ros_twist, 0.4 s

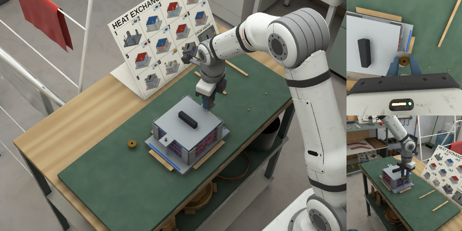R 568 -96 975, 0 0 -100, 35 -94 0, 27. Base. Camera -12 539 2047, 46 -38 -80, -65 -76 -1

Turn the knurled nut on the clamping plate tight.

twist: {linear: {x: 0.001, y: -0.001, z: 0.000}, angular: {x: 0.02, y: -0.02, z: -2.08}}
gripper: {position: 0.014}
cmd_vel: {linear: {x: 0.000, y: 0.000}, angular: {z: 0.000}}
